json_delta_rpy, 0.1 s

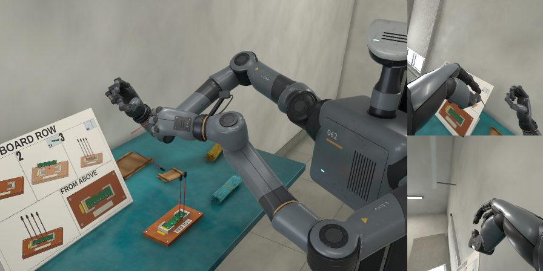R 557 -521 287, 72 65 25, 24 -57 78, 5, tips 17 31 107, 25 61 108, 6 44 75, -13 41 67. L 518 -300 300, 8 -91 -40, -95 5 -32, 0, tips 16 -38 123, 24 -52 125, 6 -45 64, -14 -43 56. Camera 935 705 764, -44 -79 -42, -89 46 5

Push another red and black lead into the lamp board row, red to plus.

{"right": {"position": {"x": -3.4, "y": -5.2, "z": -7.7}, "rotation": {"roll": -2.4, "pitch": 2.7, "yaw": 1.9}, "grip": 0.06}, "left": {"position": {"x": 0.2, "y": 5.1, "z": -7.9}, "rotation": {"roll": 3.7, "pitch": 0.0, "yaw": -1.1}}}
